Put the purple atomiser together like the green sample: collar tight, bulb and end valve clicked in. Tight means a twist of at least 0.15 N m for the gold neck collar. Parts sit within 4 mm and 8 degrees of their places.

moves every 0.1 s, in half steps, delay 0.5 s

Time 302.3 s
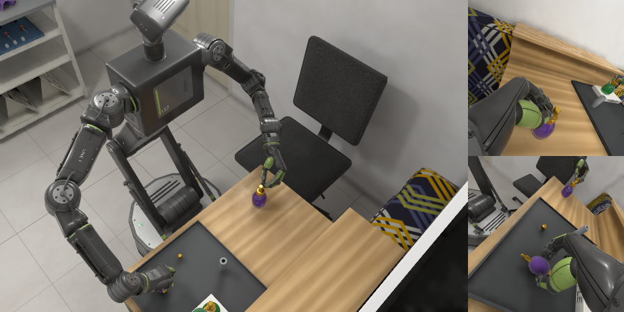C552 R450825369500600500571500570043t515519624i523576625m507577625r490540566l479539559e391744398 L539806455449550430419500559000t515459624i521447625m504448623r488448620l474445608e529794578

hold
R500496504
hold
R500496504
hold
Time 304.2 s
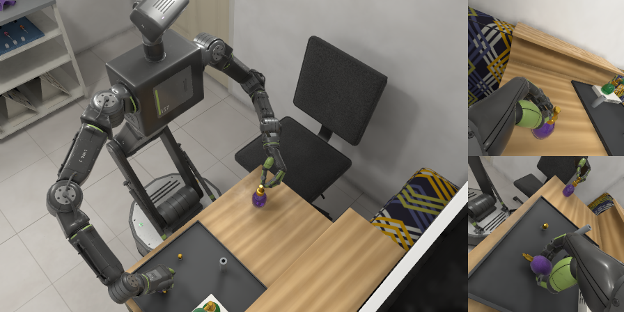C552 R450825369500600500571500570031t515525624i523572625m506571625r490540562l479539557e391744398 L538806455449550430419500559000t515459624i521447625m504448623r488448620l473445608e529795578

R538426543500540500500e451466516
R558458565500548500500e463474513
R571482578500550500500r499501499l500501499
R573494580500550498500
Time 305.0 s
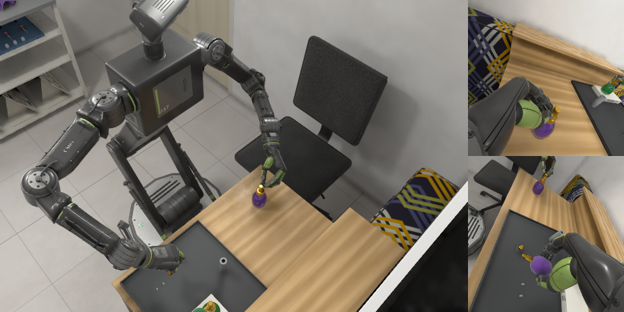C552 R462804382499600499594501534031t515524624i523571625m507570625r490541557l479540552e376734402 L538806455449550430419500559000t515459624i521447625m504448623r488448620l473445608e529794578

R556498561500538500500e549510484 Le500500502
R562498565500542498500e563528482 Le500500502
R569496574500546498500e585536482
R573494580498550498500e611532484
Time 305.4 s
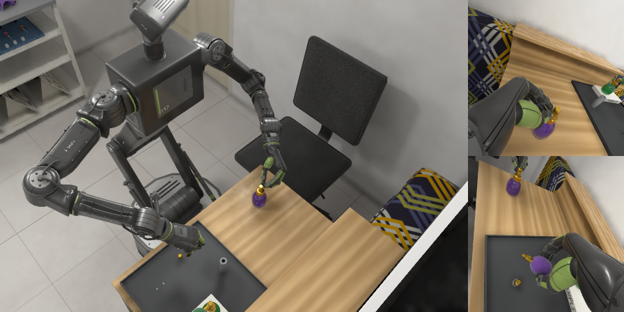C552 R476804397500600499600500503031t515524624i523571625m507570625r490542556l478541551e380733401 L539806455449550430419500559000t515459624i521447625m504448623r488448620l473445608e529794578

R576494582498552496500e632526492
R576496582500550496500
R576496582500550498500
R573502580500546502500
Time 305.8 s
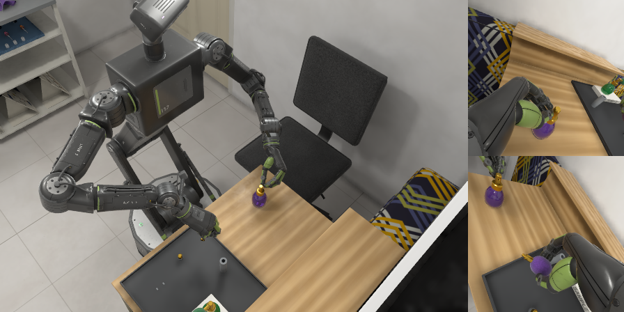C552 R489804412499600500596501473031t515524624i523571625m507570625r490542556l478541551e394737397 L539806455449550430419500559000t515459624i521447625m504448623r488448620l473445608e529794578

R571508574501542506500e645520553
R559512559501532508500e617506554
R544512540499520508500e582500545
R524508520501510506500e545502528
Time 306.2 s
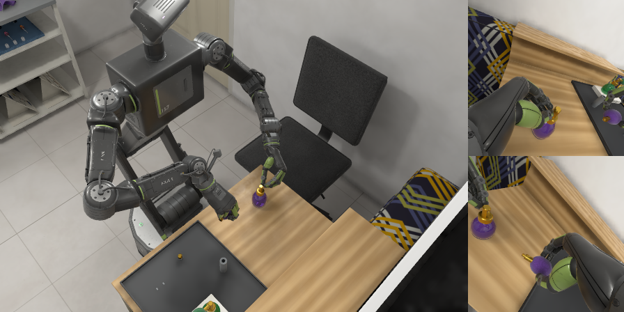C552 R506803429500600500580500440031t515524624i523571625m507570625r490542556l478541551e425744398 L539806455449550430419500559000t515459624i521447625m504448623r488448620l473445608e529794578

Re515502511
hold
R496498498
hold
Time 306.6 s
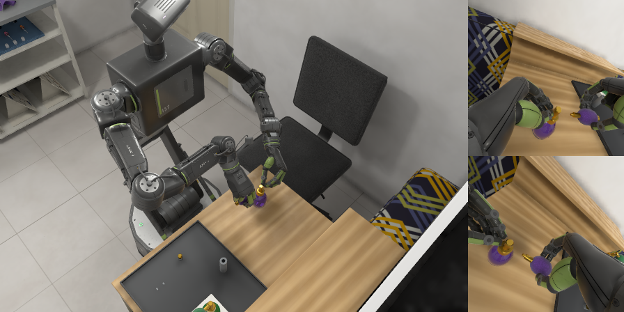C552 R519806442495600501563504422031t515524624i523571625m507570625r490542556l478541551e450746409 L539806456449550430419500559000t515459624i521447625m504448623r488448620l473445608e529794578

hold
hold
R498498498
R496500496
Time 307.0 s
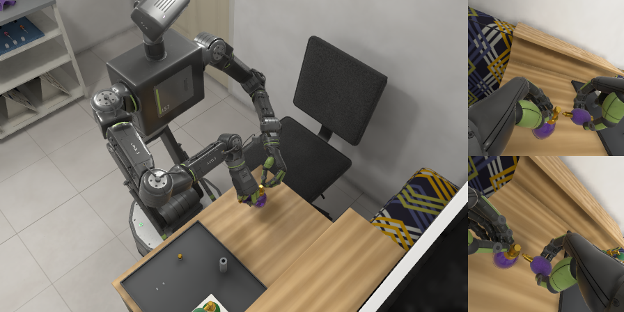C552 R520806443493600502561505421031t515524624i523571625m507570625r490542556l478541551e452746410 L539806455449550430419500559000t515459624i521447625m504448623r488448620l473445608e528794578

hold
hold
hold
R500492504500500498500
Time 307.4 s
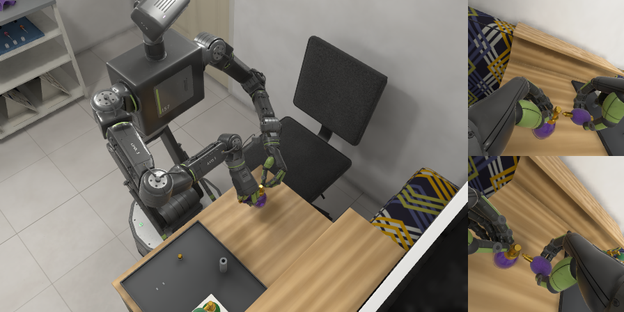C552 R520807443493600502562505421031t515524624i523571625m507570625r490542556l478541551e452746410 L539806456449550430419500559000t515459624i521447625m504448623r488448620l473445608e529794578

R505490508502502496500
R505492506
R502496504502500498500
hold
hold
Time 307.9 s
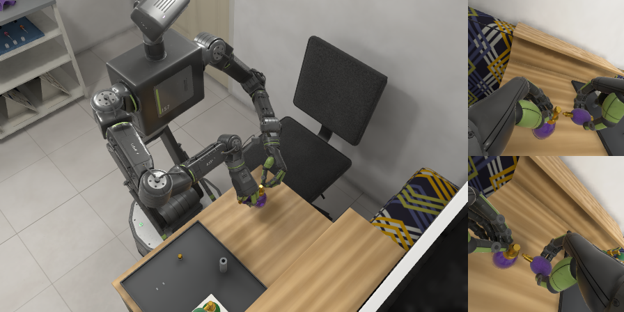C552 R520807443493600502562505421031t515524624i523571625m507570625r490542556l478541551e452747410 L539806456449550430419500559000t515459624i521447625m504448623r488448620l473445608e529794578

hold
hold
hold
R496498500
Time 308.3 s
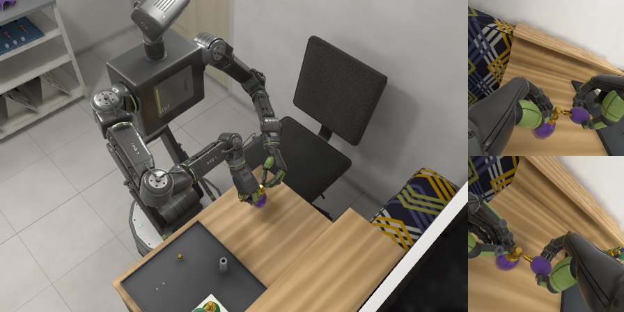C552 R522806444496600503561505421031t515524624i523571625m507570625r490542556l478541551e452747410 L539806456449550430419500559000t515459624i521447625m504448623r488448620l473445608e529794578

hold
hold
R498498502
R502498502
R504496504
R505496506
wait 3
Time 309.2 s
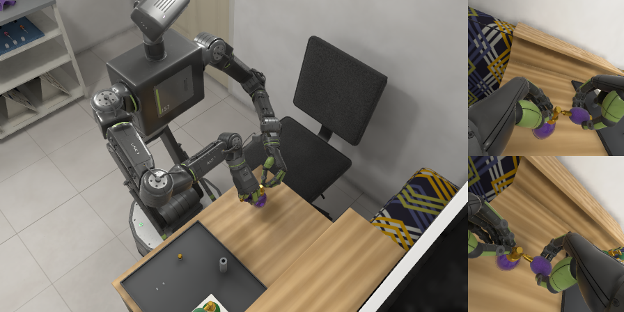C552 R522806444496600503561505421031t515524624i523571625m507570625r490542556l478541551e452747410 L539806456449550430419500559000t515459624i521447625m504448623r488448620l473445608e529794578

R500498504t504526492i499487497m499488496 L494498497500502498500
R505498506t505533488i498483496m499484494r500501500 L491498495
R507498505t504534487i498483495 L489498493
R505498506t504535487i498481495m499483494 L490498495
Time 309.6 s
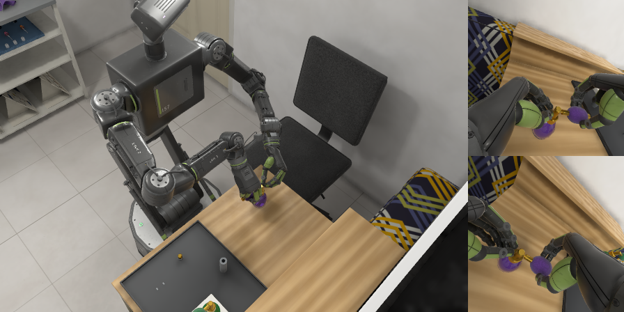C552 R523805445496600503561505421031t515524624i523571625m507570625r490542556l478541551e453747411 L539806456449550430419500559000t515459624i521447625m504448623r488448620l473445608e529794578

R507498509 L487498493i500502499
R509498511m499483493 L485498491t501498500
R509498513 L485498491t502498500i500504498
R509498515 L483500491t504497500i500505498
L483500491t506496500i500506498
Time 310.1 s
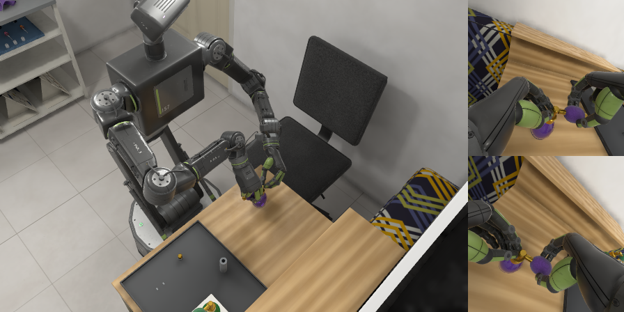C552 R524806446495600503561505421030t515525624i523570625m506570625r490543556l478541551e455747412 L538806455449550430419501559000t515459624i521447625m504448623r488448620l473445608e528795577

R507498515t510535486m501483493 L483500489t508496499i500507498
hold
R505496514t507535486
R501496510 L485498493
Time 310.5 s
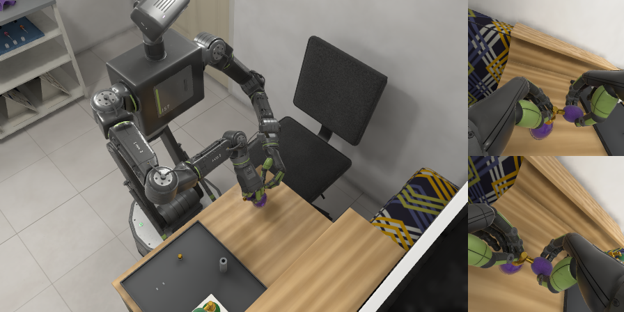C552 R525806446495600502560505420029t511525624i523570625m504570625r490543556l478541551e456747413 L538806454449551430419501559000t513459624i521447624m504448623r488448620l473445608e528795577

R497496506 L490498497
R492498503 L494498501
R490498501 L498498502
R490498499t507534487i498483495e495492494 L498498502t499498499i499499500
